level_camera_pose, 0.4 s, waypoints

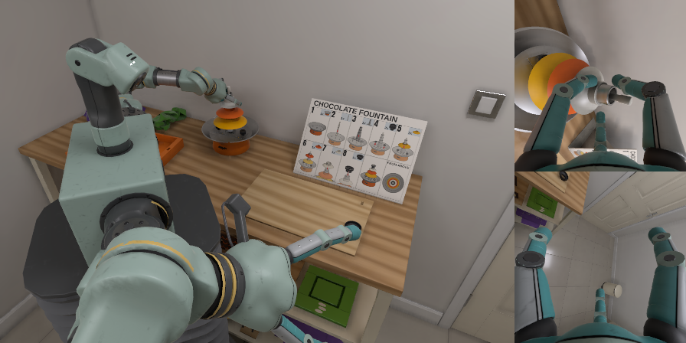R 73 373 270, 69 57 44, 70 -36 -62, 142, tips 0 -82 147, 71 41 147, -71 41 147. L -128 580 1305, 30 58 76, -4 -79 62, 58, tips 0 28 147, 17 -4 149, -57 -32 148. Camera 820, 0 59 81, 100 0 0
R518593318569557544570464438142t500500500i500500500m500500500 L468645576530558576496421562058t500500500i500500500m500500500

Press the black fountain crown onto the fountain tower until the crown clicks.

R518593317569557544570464438142 L469642557540558571502422562059
